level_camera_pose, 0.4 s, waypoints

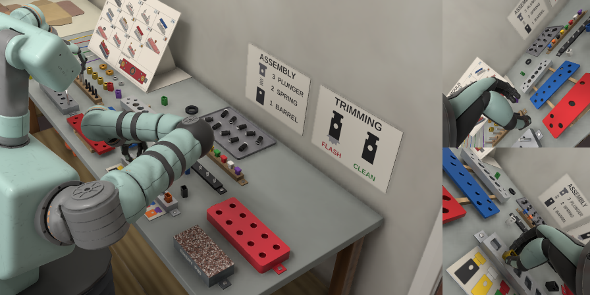R -219 891 1136, 3 100 1, 75 -3 66, 10, tips 13 28 104, 18 51 105, 4 50 106. L -424 740 1360, -1 100 0, -83 -1 -56, 38, tips 13 -14 104, 18 -64 105, 4 -65 105. Base. Camera 934, 2 60 80, 100 -3 0
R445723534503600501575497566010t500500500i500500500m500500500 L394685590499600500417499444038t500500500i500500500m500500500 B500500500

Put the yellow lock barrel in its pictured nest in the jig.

R445723534503600501575497566000t500510497i500494498m500496498 L411685583489599506408492461038m500500499
